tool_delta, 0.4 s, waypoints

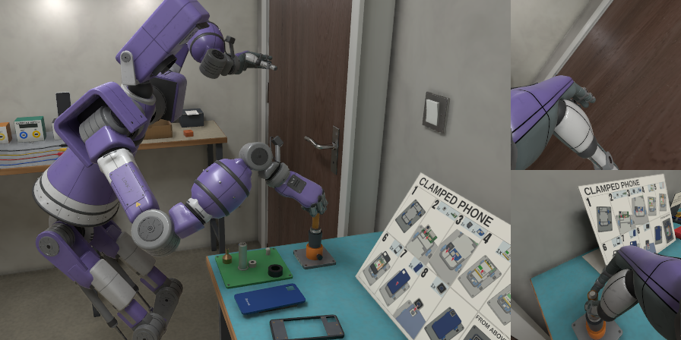R 153 517 1110, 33 82 46, 79 3 -61, 5, tips 16 33 124, 16 60 126, 7 44 66, -10 42 58. L 51 218 1601, 97 22 14, 12 10 -99, 96, tips 15 12 123, 21 -106 124, 4 -106 125, -13 -107 122. Base. Camera 664, 0 35 94, 100 0 0

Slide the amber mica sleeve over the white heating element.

R500500500500500500504t500498500i500503500m500500501r500500500 L500500500
